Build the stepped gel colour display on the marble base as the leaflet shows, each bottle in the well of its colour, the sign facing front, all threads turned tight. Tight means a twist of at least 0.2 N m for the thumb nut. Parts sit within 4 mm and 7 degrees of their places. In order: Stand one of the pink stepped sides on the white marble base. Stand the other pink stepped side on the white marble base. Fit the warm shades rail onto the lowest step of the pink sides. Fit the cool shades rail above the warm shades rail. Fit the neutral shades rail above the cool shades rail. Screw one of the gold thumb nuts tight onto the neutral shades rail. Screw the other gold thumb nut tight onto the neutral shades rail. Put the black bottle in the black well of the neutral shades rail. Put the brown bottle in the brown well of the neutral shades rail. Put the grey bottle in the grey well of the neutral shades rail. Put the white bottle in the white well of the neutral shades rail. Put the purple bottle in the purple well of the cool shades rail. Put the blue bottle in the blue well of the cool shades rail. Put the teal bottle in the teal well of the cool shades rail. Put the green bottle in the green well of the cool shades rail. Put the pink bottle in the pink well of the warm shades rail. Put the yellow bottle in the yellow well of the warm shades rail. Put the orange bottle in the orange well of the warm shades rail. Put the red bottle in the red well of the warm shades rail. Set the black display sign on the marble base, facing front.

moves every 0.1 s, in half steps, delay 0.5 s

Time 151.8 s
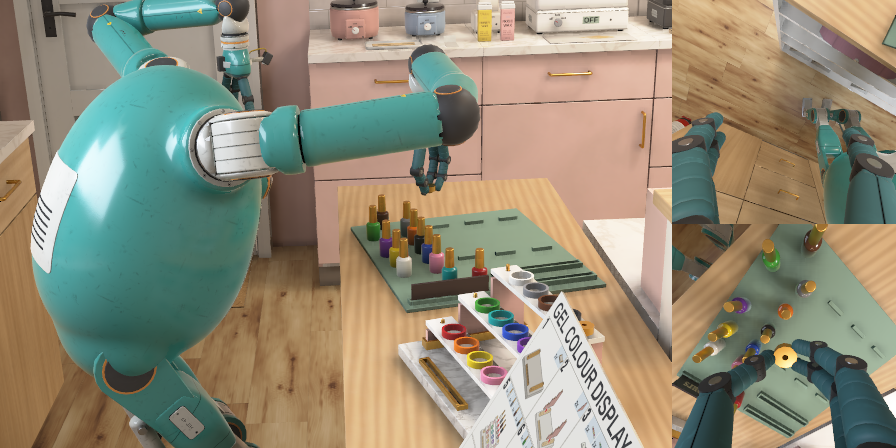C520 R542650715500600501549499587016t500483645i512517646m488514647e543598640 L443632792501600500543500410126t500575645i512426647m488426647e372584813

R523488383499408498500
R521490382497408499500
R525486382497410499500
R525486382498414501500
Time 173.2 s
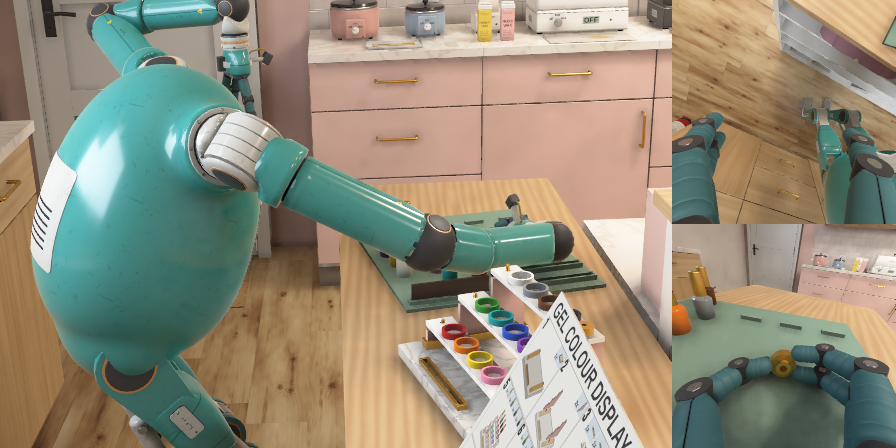C520 R572681727466526590591484539018t500480630i512515630m488514631e532648633 L443632792500600500543500410126t500575645i512426647m488426647e372584813

Rt500496500i500506500m500508500
Rt500499500
Rm500504500
Rm500501500
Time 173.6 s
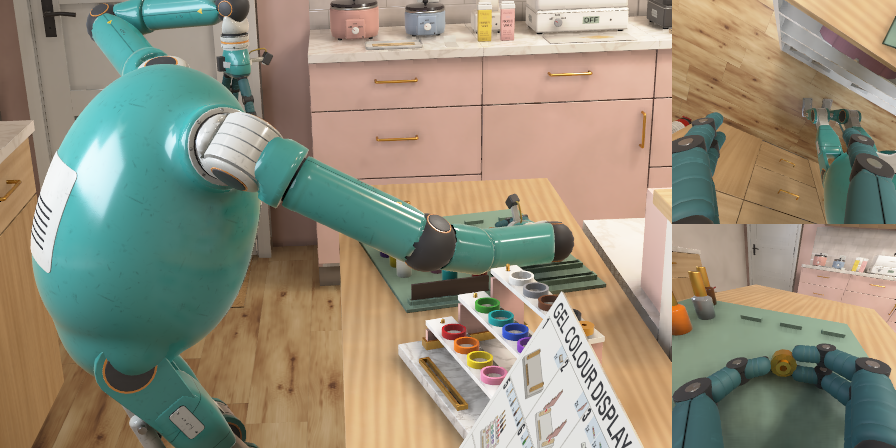C520 R572681727466526590591484539021t500478630i512516630m488515631e532648633 L443632792500600500543500410126t500575645i512426647m488426647e372584813

hold
hold
hold
hold
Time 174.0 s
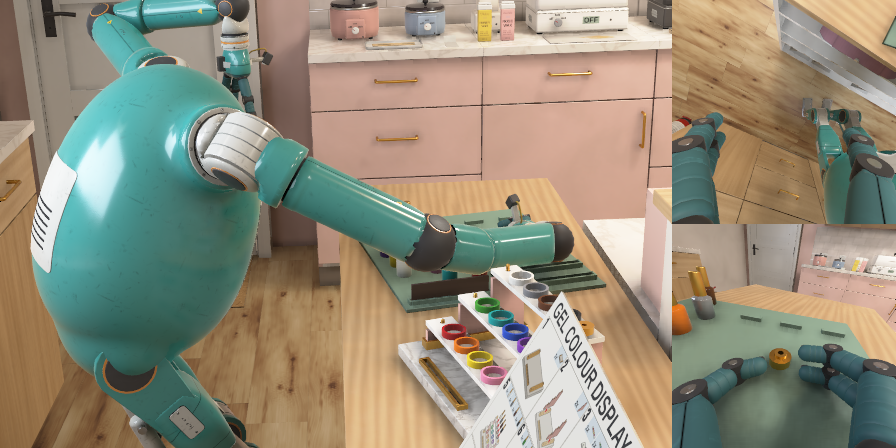C520 R572681727466526590591484539030t500475630i512522630m488523631e532648633 L443632792500600500543500410126t500575645i512426647m488426647e372584813

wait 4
R496496498501500497500
R492494498501500495500
R492494502
R493496511
R494498517
R492500518
R494500513
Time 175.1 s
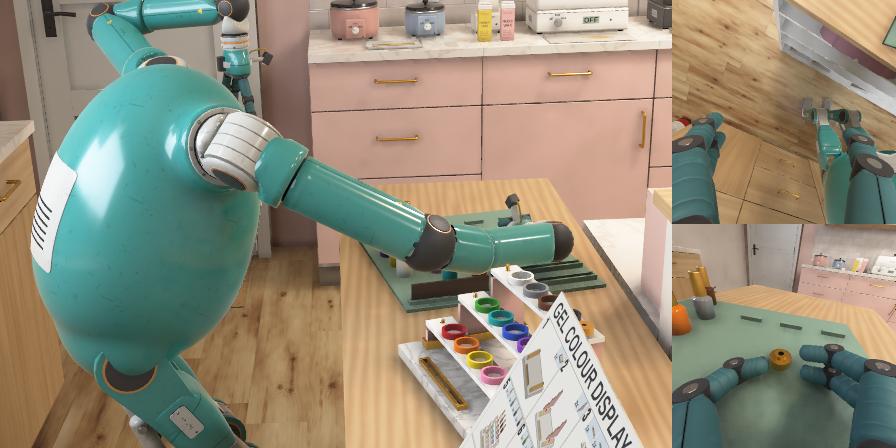C520 R572681727466526590590483539030t500476630i512523631m488523631e532648632 L443632792500600500543500410126t500575645i512426647m488426647e372584813

R496500509
hold
hold
hold
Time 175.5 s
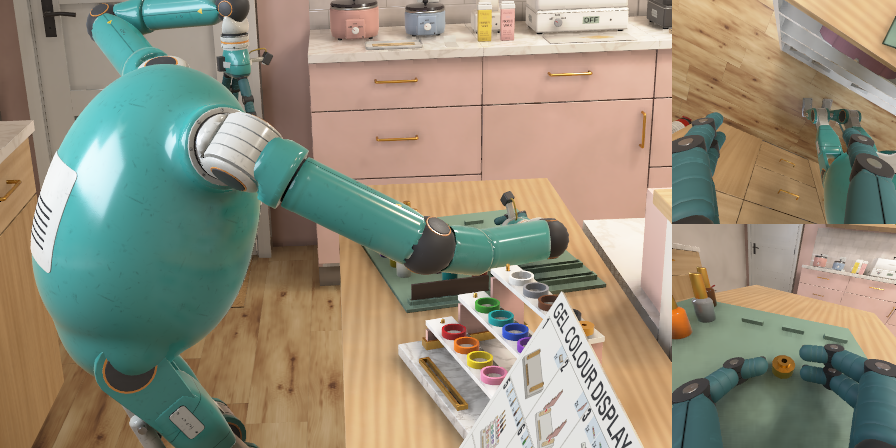C520 R570680729466526590590481539030t500476630i512523631m488523631e532648631 L443632792500600500543500410126t500575645i512426647m488426647e372584813

hold
R500502500
R500504500
R500506500
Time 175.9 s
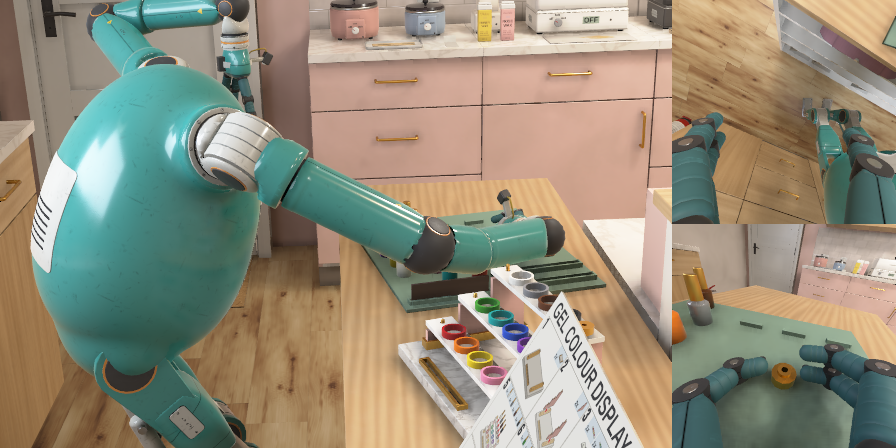C520 R569680731466526590590481539030t500476630i512523631m488523631e532649632 L443632792500600500543500410126t500575645i512426647m488426647e372584813

R500504500
R500504500
R500506500
R500506500
R500500500
hold
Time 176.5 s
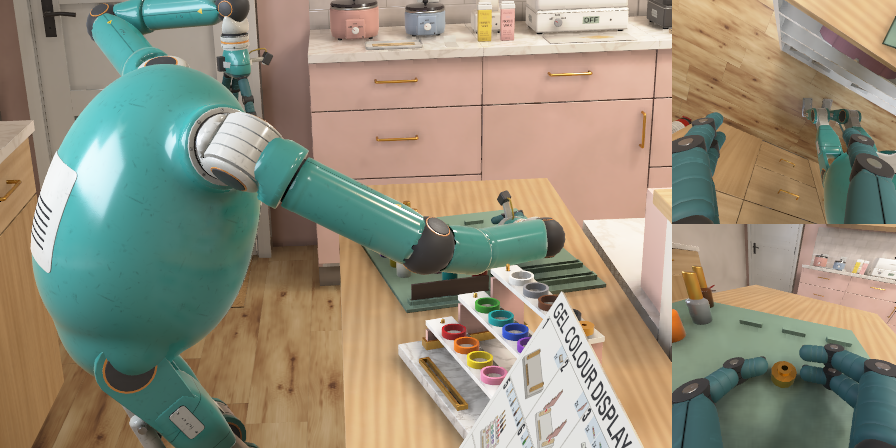C520 R570681731466526590590481539030t500476630i512523631m488523631e532649633 L443632792500600500543500410126t500575645i512426647m488426647e372584813

hold
R500500500t500500499
hold
hold
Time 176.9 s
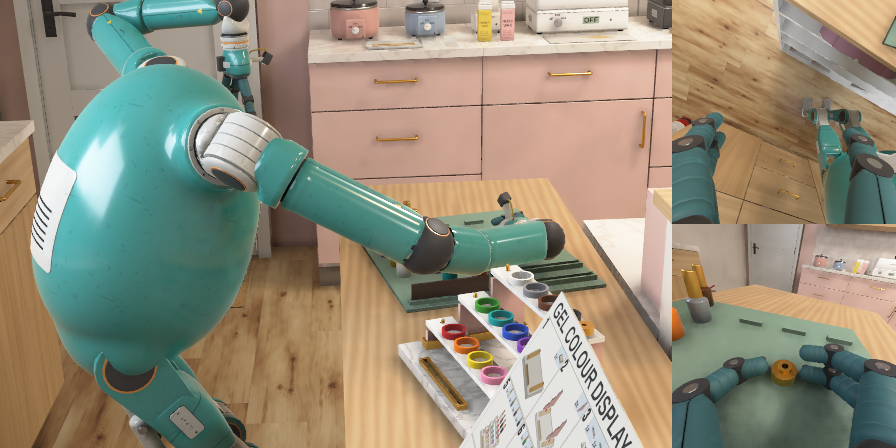C520 R570681731466526590590481539030t500476630i512523631m488523631e532649633 L443632792500600500543500410126t500575645i512426647m488426647e372584813

Rt500505500i500495500m500495500
hold
Ri500495500m500495500
Rt500503500i500495500m500495500
Ri500495500m500498500
Rt500497500i500495500m500500499
Rt500497500i500495500m500501499
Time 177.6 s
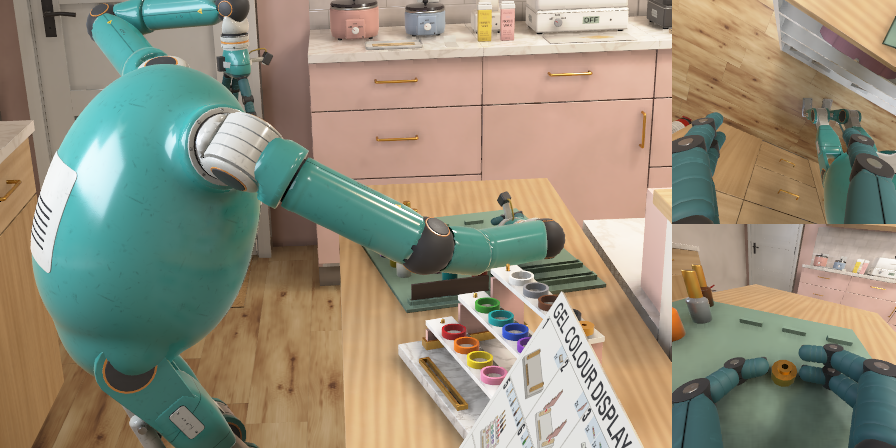C520 R569681731466526590590481539026t500478629i512521631m488521631e532649633 L443632792500600500543500410126t500575645i512426647m488426647e372584813

Ri500495500
Ri500495500
Ri500495500
Ri500495500
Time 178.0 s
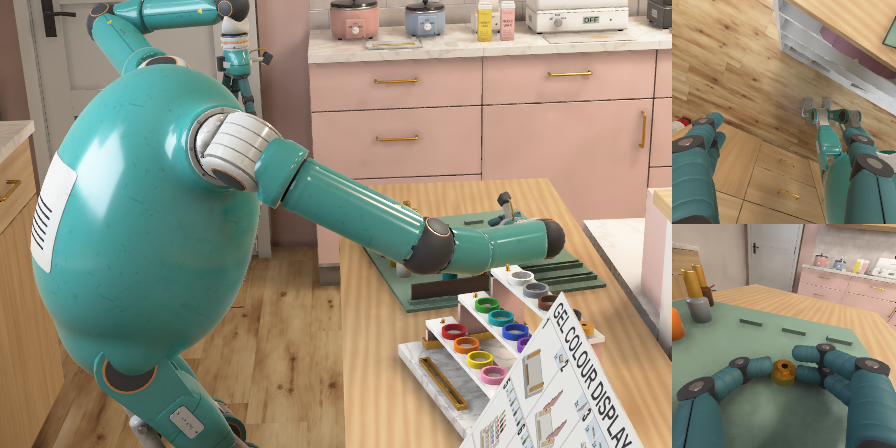C520 R570681731466526590590481539019t500481630i512515631m488518631e532649633 L443632792500600500543500410126t500575645i512426647m488426647e372584813

Rt500502500i500500499
Rt500505499i500499499m500498500
Rt500507498i500498498m500496499
hold
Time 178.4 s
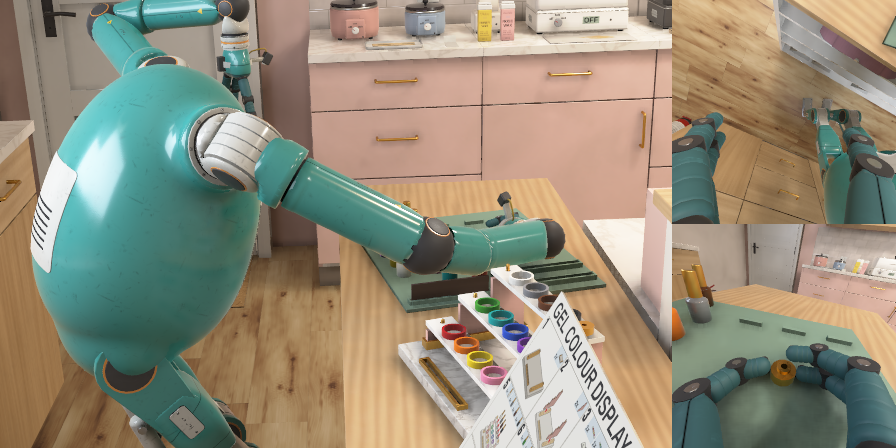C520 R570681731466526590590481539019t500478629i512509631m488519630e532649633 L443632792500600500543500410126t500575645i512426647m488426647e372584813

Rt500502499i500499500m500497499
Rt500502500m500496499
Ri500499501
Ri500499500
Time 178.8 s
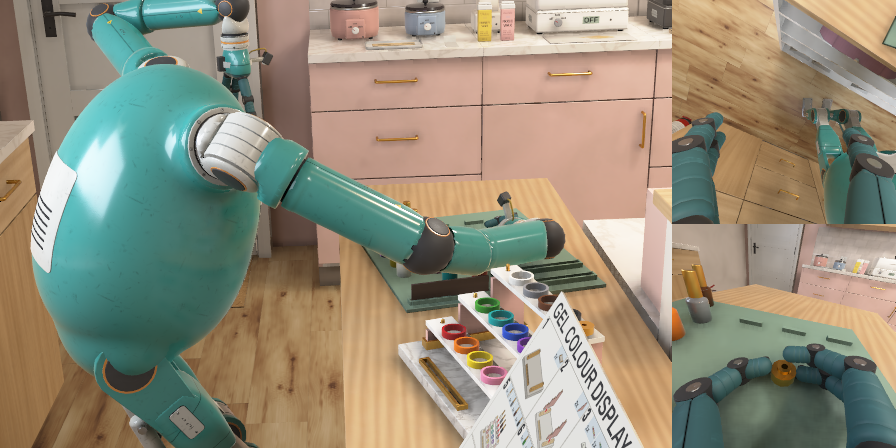C520 R570681731466526590590481539015t500480629i512507630m488519630e532649633 L443632792500600500543500410126t500575645i512426647m488426647e372584813

Rt500503499i500498500m500495498
Rt500504499
Rm500494498
hold
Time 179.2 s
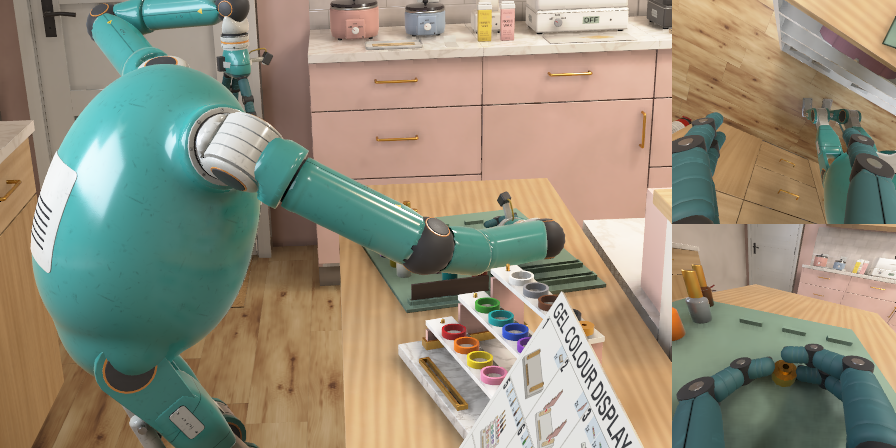C520 R570681731466526590590481539013t500482629i512506629m488518631e532649633 L443632792500600500543500410126t500575645i512426647m488426647e372584813

hold
R500498500i500499499
R500494500
R500492500t500504498
R501490502
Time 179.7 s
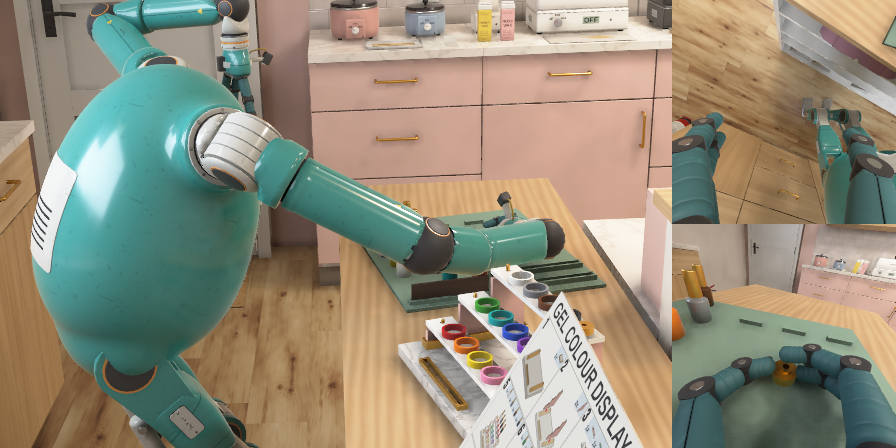C520 R570681731466526590590481539011t500483629i512504630m488518631e532649633 L443632792500600500543500410126t500575645i512426647m488426647e372584813

R501490502m500493497
R500492500
hold
hold
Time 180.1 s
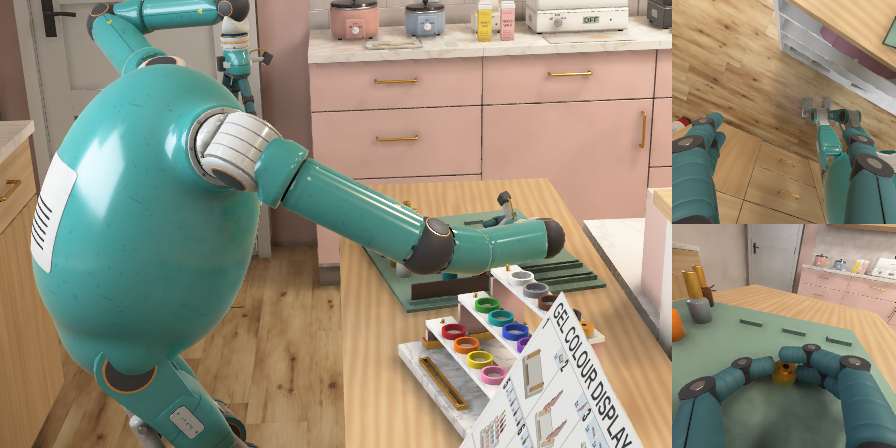C520 R570681731466526590590481539011t500483630i512503629m488518631e532649633 L443632792500600500543500410126t500575645i512426647m488426647e372584813

hold
hold
Ri500499500
Rt500505499m500492497
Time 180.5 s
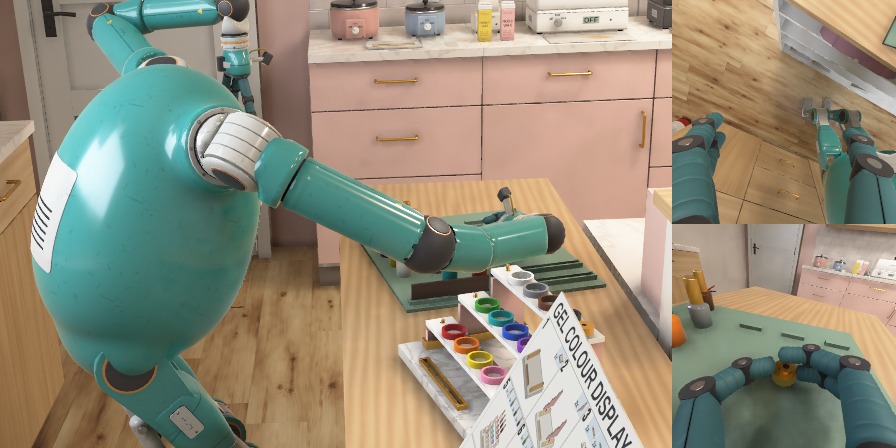C520 R570679731466526590590481539010t500483629i512503629m488518631e532648632 L443632792500600500543500410126t500575645i512426647m488426647e372584813

Rt500505498m500492496
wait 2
R500498500495500499500
R497498499486502496500
R496498498480502493500
R496500498475502493500
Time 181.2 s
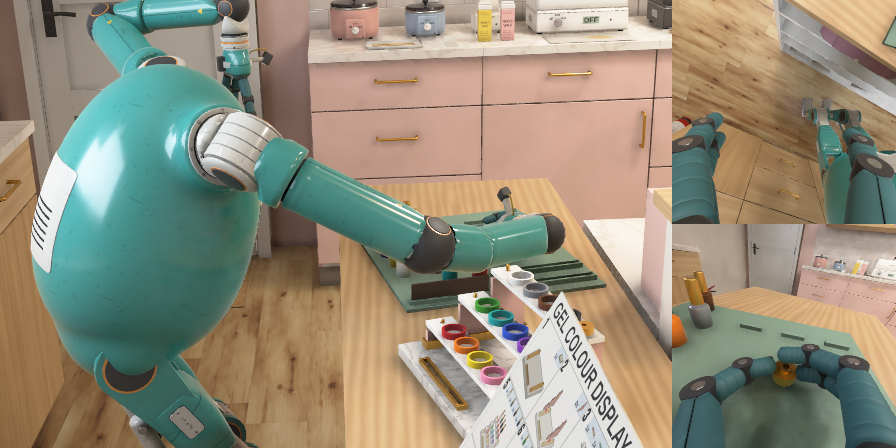C520 R570679731466526590590481539009t500484630i512502629m488518631e532648632 L443632792500600500543500410126t500575645i512426647m488426647e372584813

R497498499473504493500
R496496498470504492500
R494498497470504492500
R495498499467504491500
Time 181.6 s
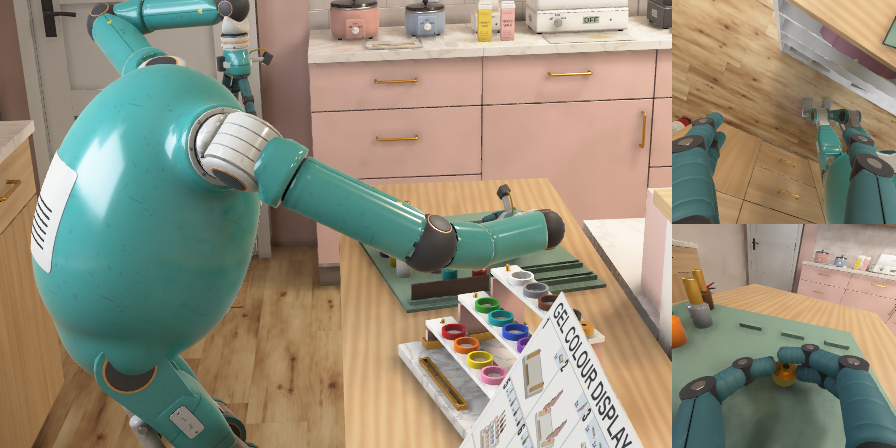C520 R570679731467531589590482540009t500484629i512502629m488518631e533647631 L443632792500600500543500410126t500575645i512426647m488426647e372584813

R496498498465504490500
R496496498462504490500e521436513
R494500497462504490500
R495500496461504488500
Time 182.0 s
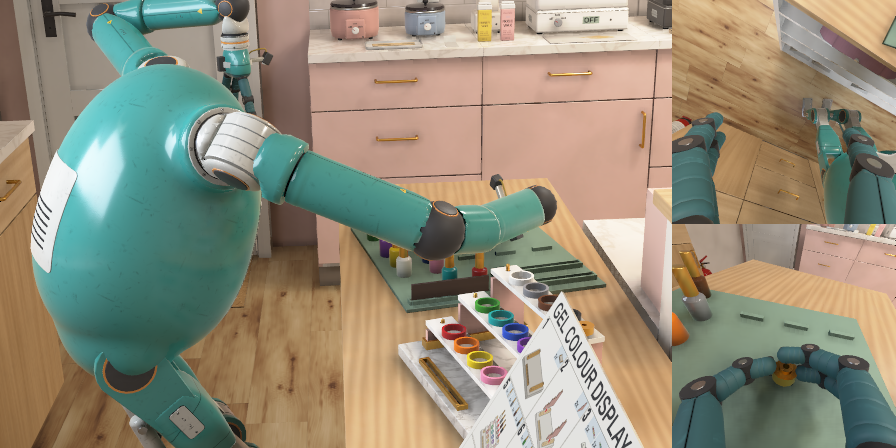C520 R569679730471550582590485541009t500484629i512502629m488518631e536640627 L443632792500600500543500410126t500575645i512426647m488426647e372584813

R495502496459504489500
R495502499459504489500
R496504498462506490500
R496502498462506490500
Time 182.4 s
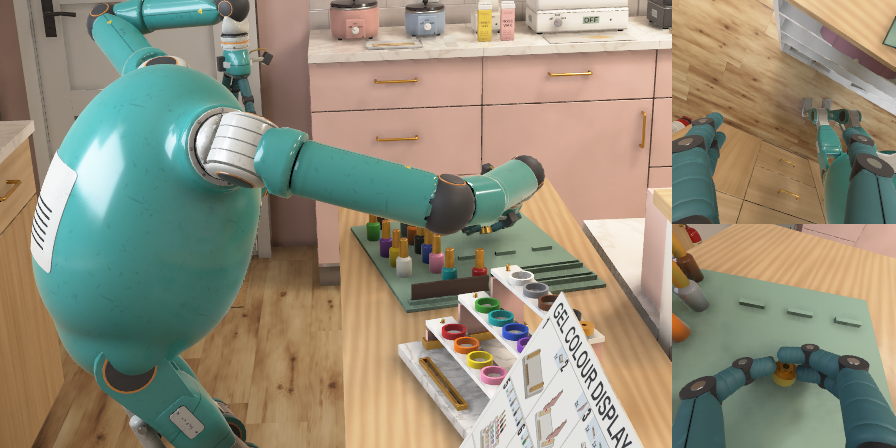C520 R568679729478571567590489541009t500484629i512502629m488518631e540628628 L443632792500600500543500410126t500575645i512426647m488426647e373584813

R495504496462504490500
R496502498465504490500
R498504497467504491500e496474553
R498502497469502490500
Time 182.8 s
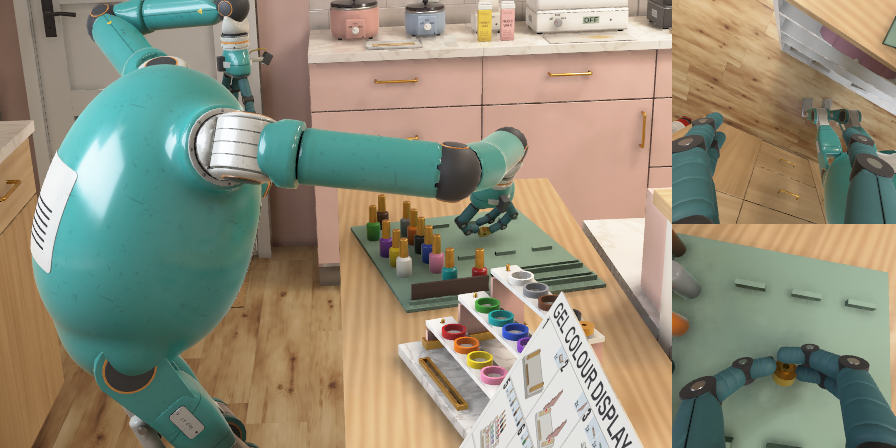C520 R568680728487589544591493541009t500484629i512502629m488518631e543618635 L443632792500600500543500410126t500575645i512426647m488426647e373584813

R498502497470502492500
R496502498473504493500
R498502497478504494500
R499502498484502496500
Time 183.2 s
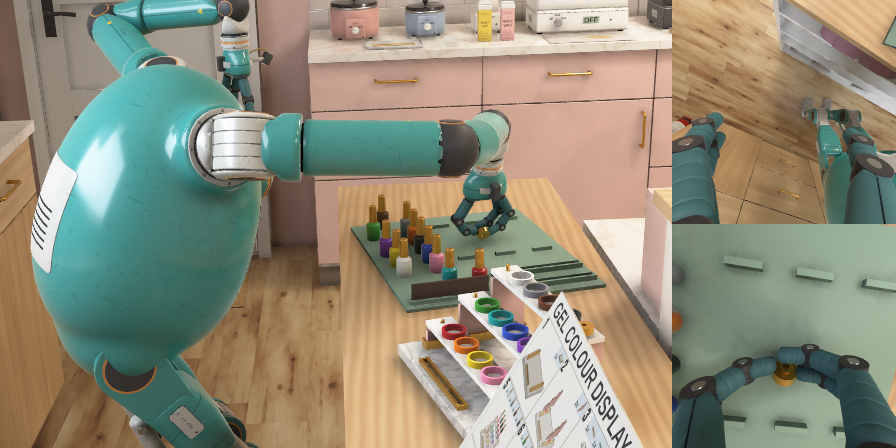C520 R567680726496598518592497538009t500484629i512502629m488518631e543612646 L443632792500600500543500410126t500575645i512426647m488426647e373584813

R499502498
R500500500496500498500t500504499i500499500m500491496
hold
R500500500500500500500
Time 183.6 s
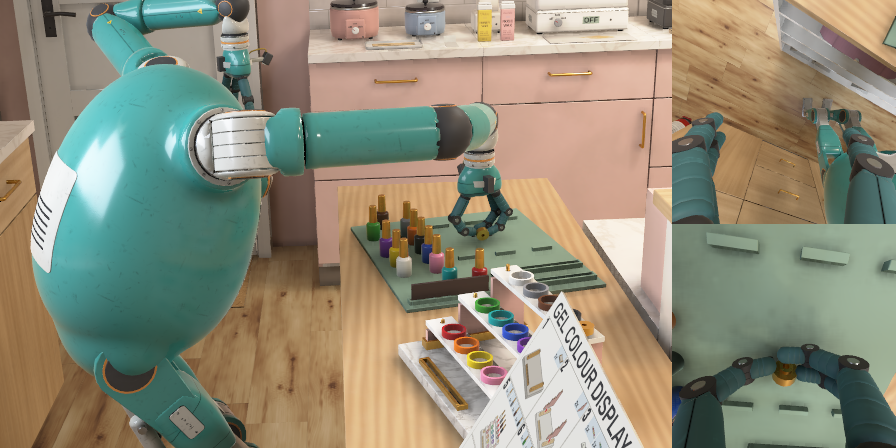C520 R567681725502600496593499537009t500484629i512502629m488518631e541609658 L443632792500600500543500410126t500575645i512426647m488426647e373584813

R500500500
hold
hold
R500502500
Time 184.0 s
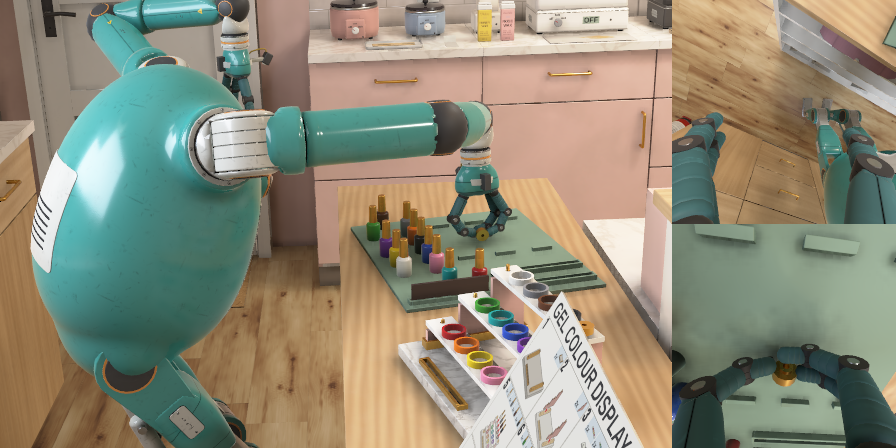C520 R567681724504599488593500536009t500484629i512502629m488518631e540608662 L443632792500600500543500410126t500575645i512426647m488426647e372584813

R500506500
R500508500
R500510500
R500510500
R500500500
hold
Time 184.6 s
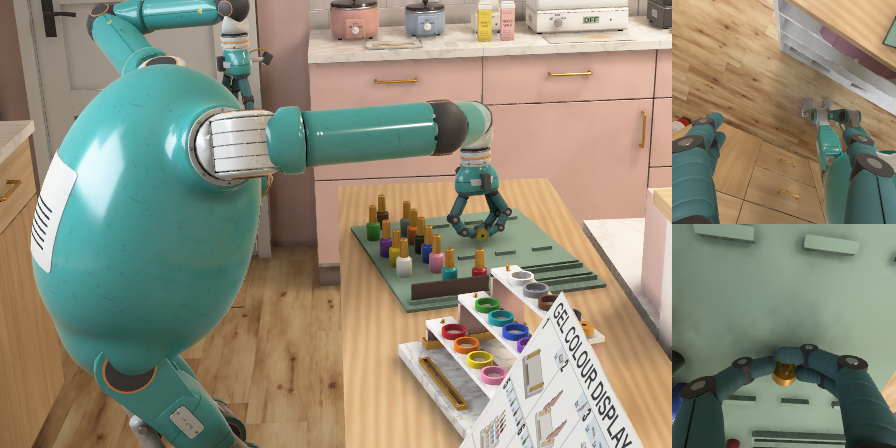C520 R567681724504599488593500536009t500483630i512501629m488518631e540608662 L443632792500600500543500410126t500575645i512426647m488426647e372584813

hold
hold
hold
hold
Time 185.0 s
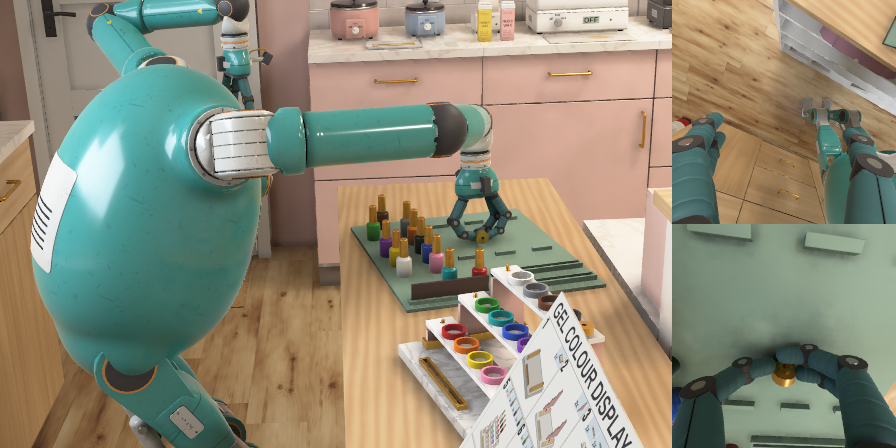C520 R567683725505599489593500536009t500483630i512501629m488518631e540609662 L443632792500600500543500410126t500575645i512426647m488426647e372584813

Rm500492496
Rt500502499m500496498
Rt500499500m500501500
Rt500498500i500502500m500502500
Rt500497500i500504500m500503500
Rt500496500i500505500m500504500
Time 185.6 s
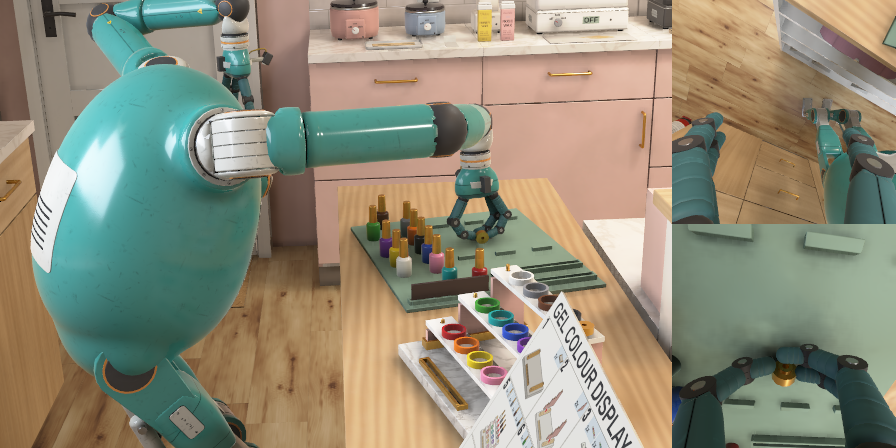C520 R567682724504599488593500536009t500483630i512501629m488518631e540609662 L443632792500600500543500410126t500575645i512426647m488426647e372584813

Rt500492500i500515501m500509500
Rt500493500i500520501
Ri500517501m500503499
Ri500511501m500499499
Rt500500499
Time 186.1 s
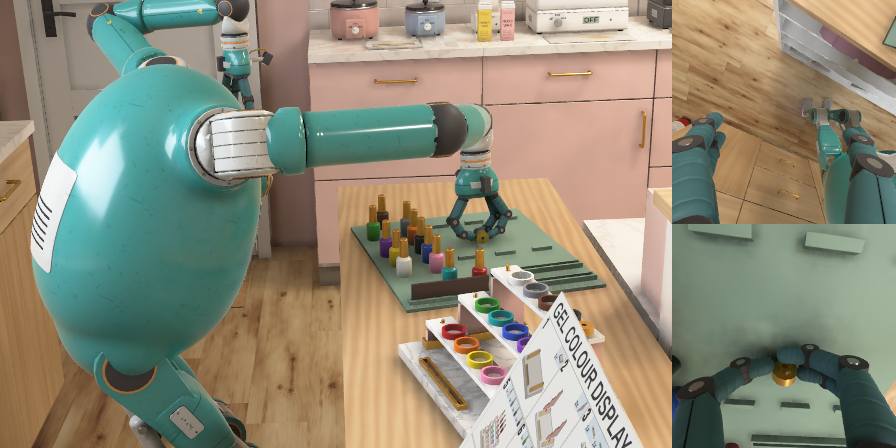C520 R567682724504599488593500536013t500481630i512503629m488520631e540609662 L443632792500600500543500410126t500575645i512426647m488426647e372584813

Rm500498500
hold
hold
hold
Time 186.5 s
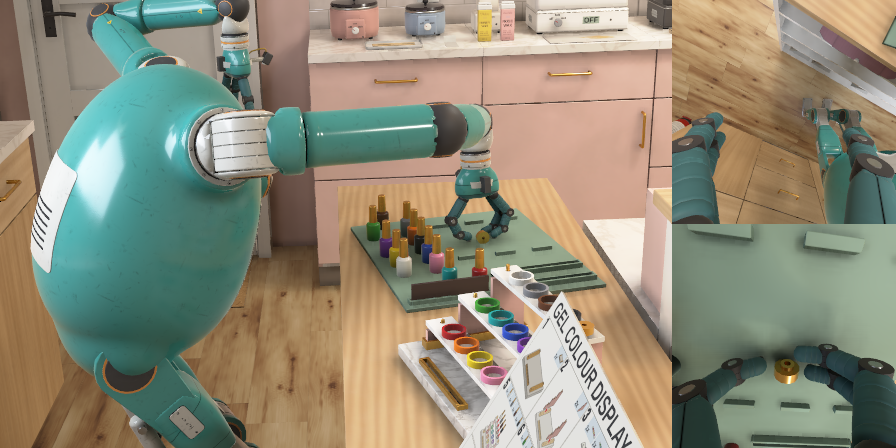C520 R567682724504599488593500536033t500474630i512520630m488528631e540609662 L443632792500600500543500410126t500575645i512426647m488426647e372584813

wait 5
R503494494
R506488487
R509488479
R511492475
R519496480
R526500490
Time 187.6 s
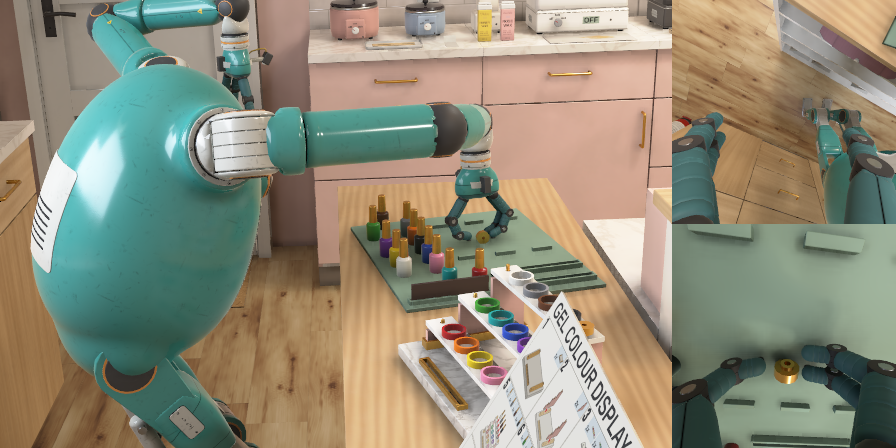C520 R567682724504599488593500536034t500474629i512525630m488525631e540609662 L443632792500600500543500410126t500575645i512426647m488426647e372584813

R530502499
R526502508
R515500514
R503500514
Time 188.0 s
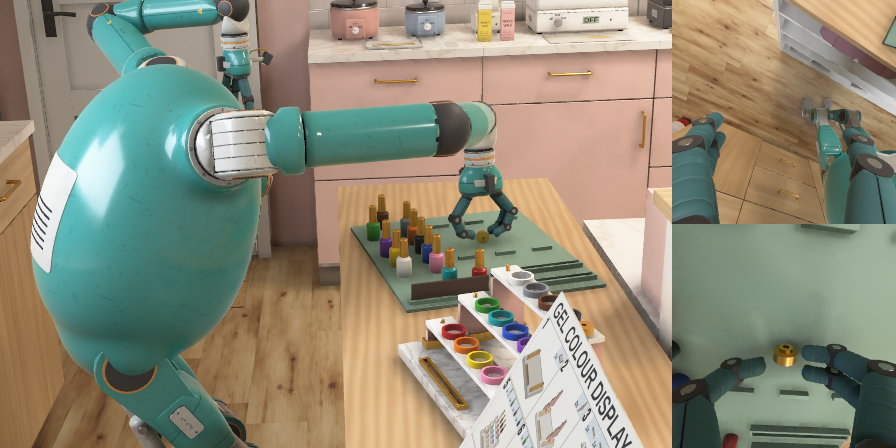C520 R568680720505599489593500536034t500474629i512525630m488525631e541608658 L443632792500600500543500410126t500575645i512426647m488426647e372584813

R498500513
R498500513
R498500513
R497498511
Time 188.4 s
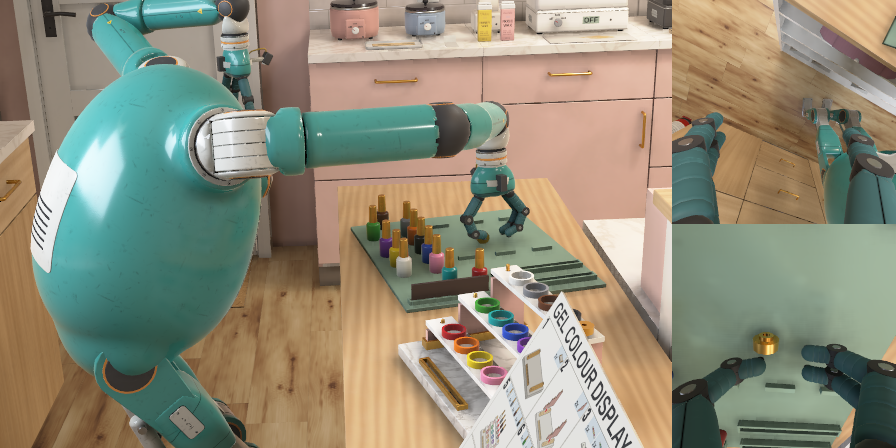C520 R574680720504599489593500536034t500474629i512525630m488525631e541609660 L443632792500600500543500410126t500575645i512426647m488426647e372584813

R497490506
R498480501
R495468496
R492458493
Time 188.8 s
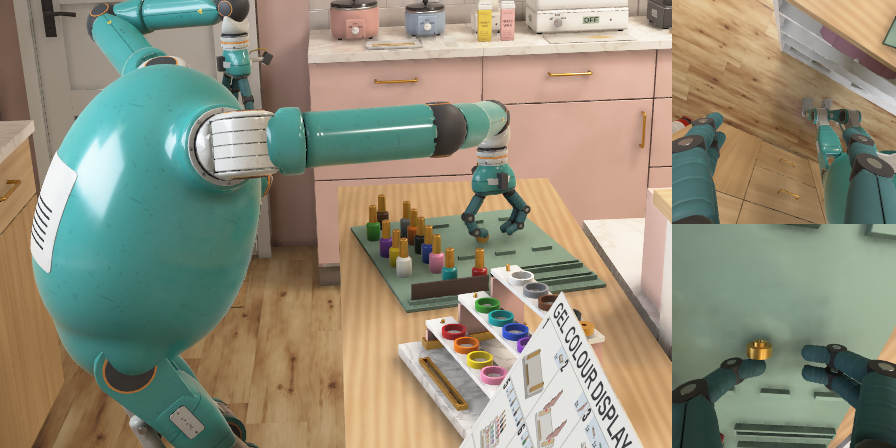C520 R574680723504599489593500536034t500474629i512525630m488525631e540609663 L443632792500600500543500410126t500575645i512426647m488426647e372584813

R489464493
R492476493
R496488498
hold
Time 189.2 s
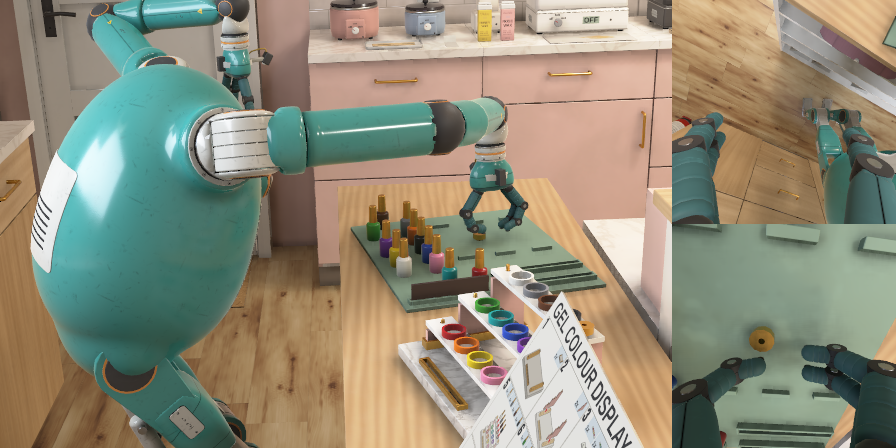C520 R574678724504599488593500536034t500474629i512525630m488525631e540608664 L443632792500600500543500410126t500575645i512426647m488426647e372584813

hold
hold
hold
Rt500498502i500502502m500502502
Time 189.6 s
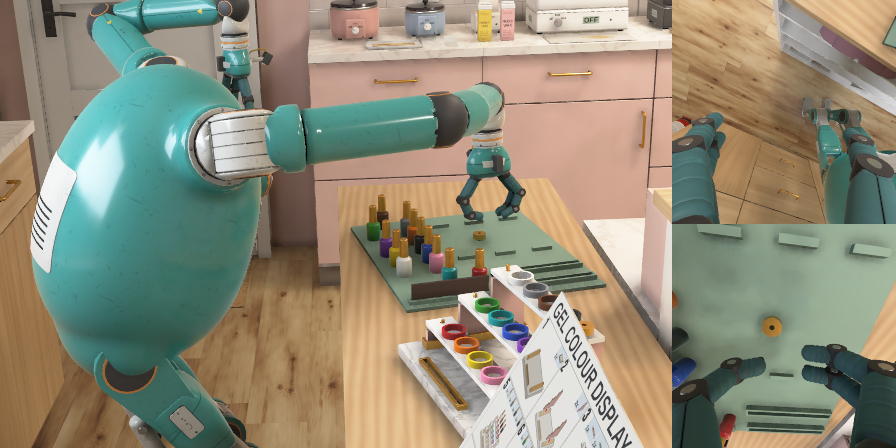C520 R572671723504599489593500536034t500474629i512525630m488525631e541604661 L443632792500600500543500410126t500575645i512426647m488426647e372584813

Rt500490510i500512511m500512510
Rt500471517i500530517m500530516
Rt500461514i500537514m500537514
Rt500466507i500532506m500532507
Rt500481501
Rt500489499i500511499m500511499
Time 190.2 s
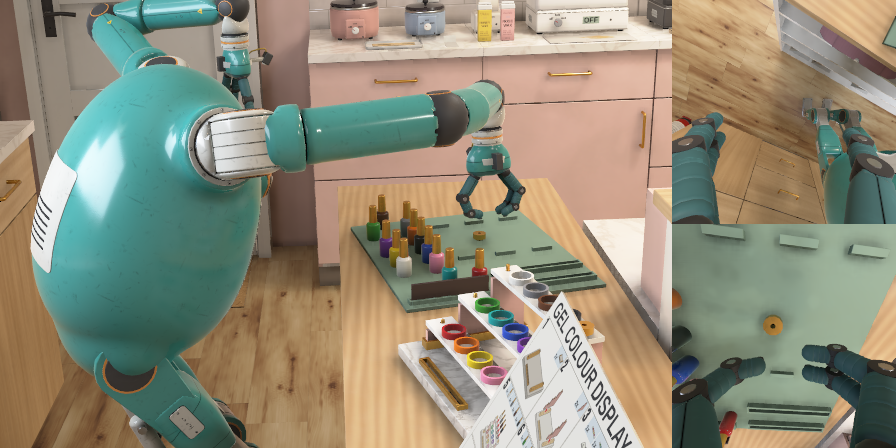C520 R572670723504599489593500536036t500473630i512526632m488526632e541604661 L443632792500600500543500410126t500575645i512426647m488426647e372584813

Ri500507499
Rt500497499
R498498501500496500500t500509500i500490500m500492500e500490500
R497494502500488500500t500512500i500488500m500488500
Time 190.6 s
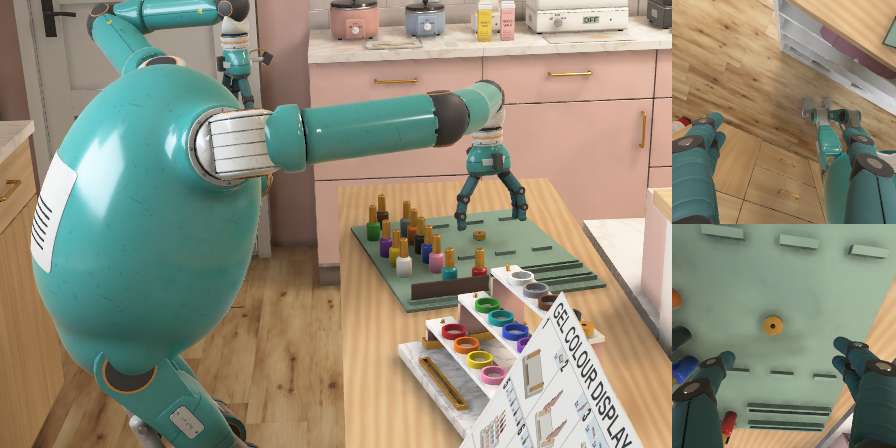C520 R572670723504599489593500536116t500432647i512565648m488566648e541604661 L443632792500600500543500410126t500575645i512426647m488426647e372584813

R495490503503472501500t500511499i500489499m500489499
R493488504504452502500t500508499i500490499m500490499
R491490505504434502500t500506500i500488500m500489500
R491492505504422502500t500506500i500487500m500488500
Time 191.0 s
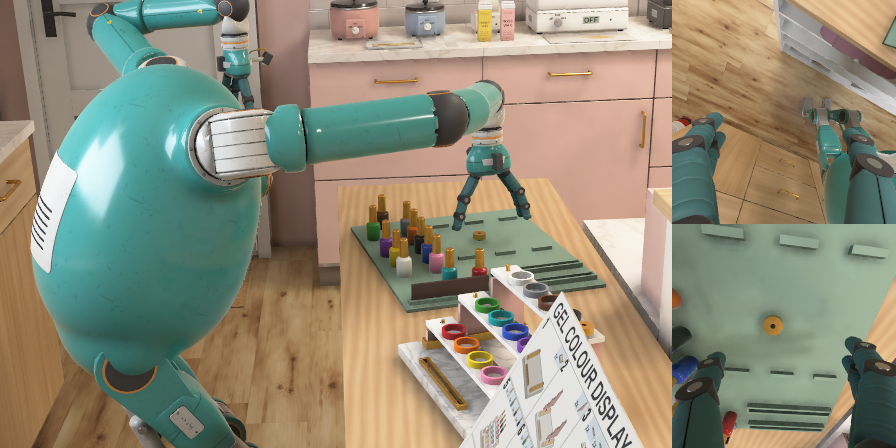C520 R572670723504599489593500536126t500426646i512574646m488573647e541604661 L443632792500600500543500410126t500575645i512426647m488426647e372584813

R491492505505418504500t500506500i500487500m500488500e504496482
R491492505503416505500t500507499i500488500m500489500e501494486
R492492507503416505500t500507499i500488500m500488500e501498490
R492494507501416506500t500508500i500488500m500488500e501504493
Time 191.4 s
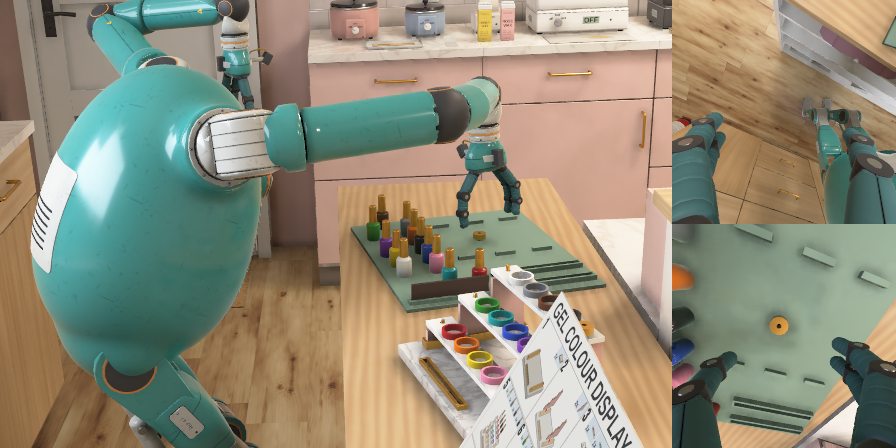C520 R570668724506599492580500560101t500440646i512558646m488558647e541602659 L443632792500600500543500410126t500575645i512426647m488426647e372584813

R491498505499420505500t500509500i500495500m500489500e500504500
R492500507499426505500t500510500i500495500m500495500e499504505
R492506507500442504500t500509500i500496500m500496500e499506507
R498512504499464503500t500511500
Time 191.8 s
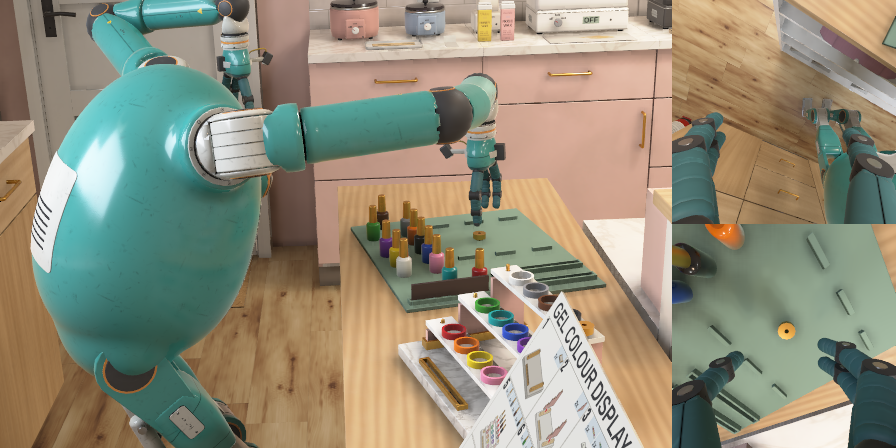C520 R569666725505600498531500595079t500447646i512543646m488544647e542602656 L443632792501600500543500410126t500575645i512426647m488426647e372584813

R500512500500484500500t500502500i500497500m500495500
Rt500502500i500499500m500499500
Rt500502500i500499500m500499500
R500500500500500500500t500506499i500496499m500497499
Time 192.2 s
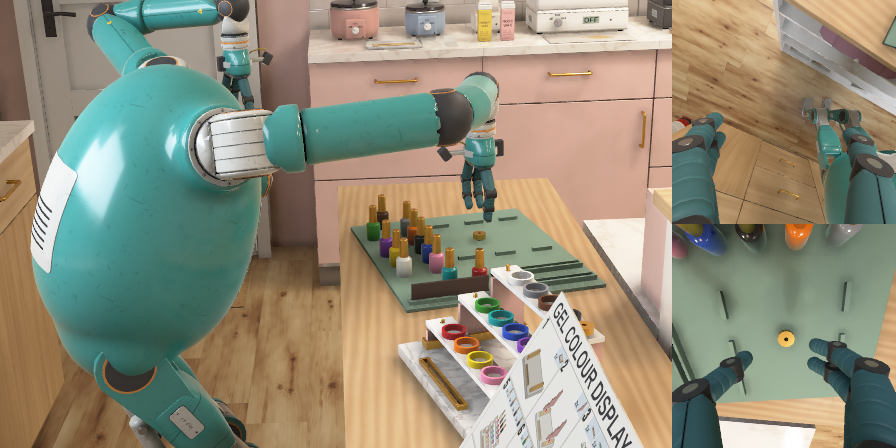C520 R567666726501600500475500597059t500458645i512535646m488534647e542602656 L443632792500600500543500410126t500575645i512426647m488426647e372584813

Rt500501500i500499500m500499500
Rt500504500i500497500m500497500
Rt500501500i500502500m500502500
Rt500501500i500502500
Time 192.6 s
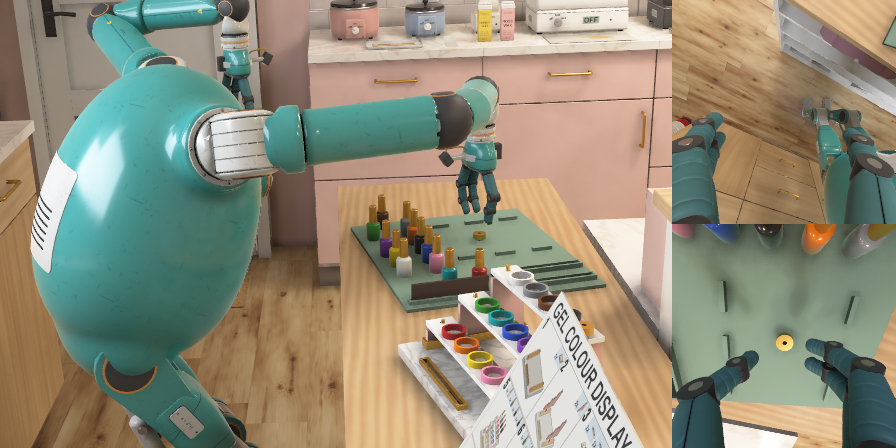C520 R567668726500600500464500593051t500463645i512532647m488531647e542604656 L443632792500600500543500410126t500575645i512426647m488426647e372584813

hold
R500506500t500504500i500496500m500495500
R502516499m500495500
R502530499t500505500
R500542500t500504500i500496500m500495500
R500544500t500504500i500496500m500495500
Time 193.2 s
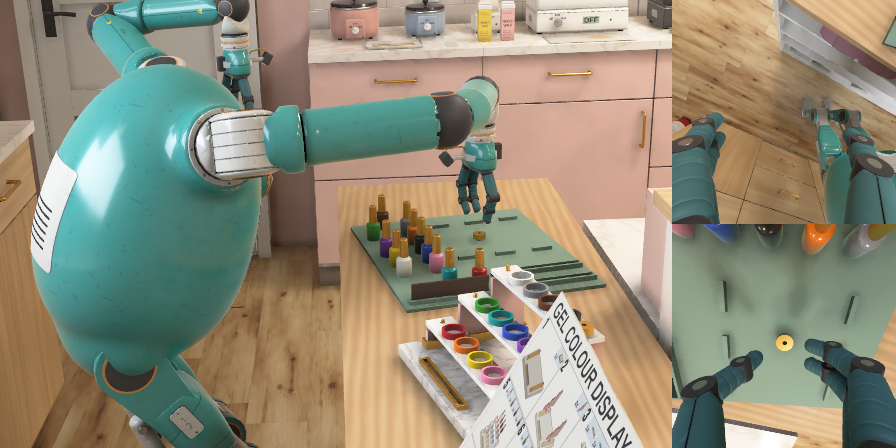C520 R567668726500600500464500593046t500468645i512531646m488531646e542604656 L443632792500600500543500410126t500575645i512426647m488426647e372584813

R500536500t500504500i500496500
R501522502500500500500t500504500i500496500m500495500
Rt500504500i500496500m500495500
R500502500t500504500i500496500
